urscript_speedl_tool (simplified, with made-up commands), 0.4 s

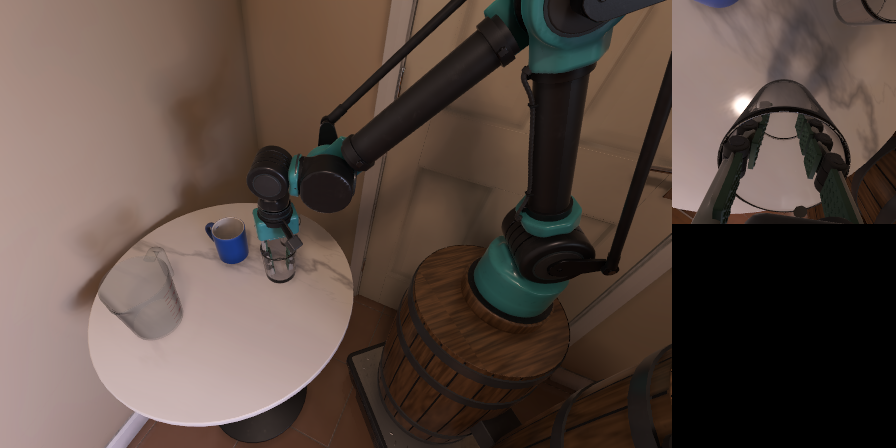R -91 599 470, 1 100 0, 94 -1 35, 32. Camera 1391, 5 70 71, 100 -6 0

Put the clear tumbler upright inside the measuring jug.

speedl(in_tool([-0.011, -0.168, -0.160, 0.00, 0.00, 0.00]), a=5)
rq_move(166)
